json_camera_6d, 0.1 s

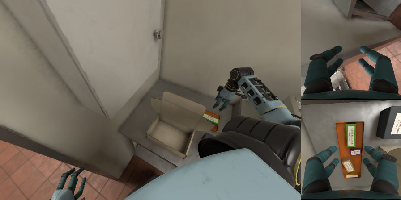R 423 22 699, 0 64 77, -52 66 -55, 64, tips 19 -41 131, 19 40 131, -19 40 131, -19 -40 131. L -317 335 499, -5 -26 96, 4 96 26, 40, tips 19 28 131, 19 -28 131, -19 -28 131, -19 28 131. Base. Head -31 50. Camera 754, 0 -64 -77
{"right": {"position": [0.423, 0.022, 0.699], "rotation": [0.854, 0.402, -0.331, -0.521, 0.656, -0.546], "gripper": 0.064, "thumb": [0.019, -0.041, 0.131], "index": [0.019, 0.040, 0.131], "middle": [-0.019, 0.040, 0.131], "ring": [-0.019, -0.040, 0.131]}, "left": {"position": [-0.317, 0.335, 0.499], "rotation": [0.998, -0.055, 0.038, 0.043, 0.963, 0.264], "gripper": 0.040, "thumb": [0.019, 0.028, 0.131], "index": [0.019, -0.028, 0.131], "middle": [-0.019, -0.028, 0.131], "ring": [-0.019, 0.028, 0.131]}, "base": [0.000, 0.000, 0.000], "head": [-0.549, 0.881]}

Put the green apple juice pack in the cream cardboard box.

{"right": {"position": [0.429, 0.056, 0.731], "rotation": [0.853, 0.403, -0.331, -0.522, 0.657, -0.545], "gripper": 0.054, "thumb": [0.019, -0.038, 0.131], "index": [0.019, 0.036, 0.131], "middle": [-0.019, 0.036, 0.131], "ring": [-0.019, -0.036, 0.131]}, "left": {"position": [-0.317, 0.335, 0.498], "rotation": [0.998, -0.056, 0.038, 0.044, 0.963, 0.265], "gripper": 0.040, "thumb": [0.019, 0.028, 0.131], "index": [0.019, -0.029, 0.131], "middle": [-0.019, -0.029, 0.131], "ring": [-0.019, 0.029, 0.131]}, "base": [0.000, 0.000, 0.000], "head": [-0.547, 0.880]}
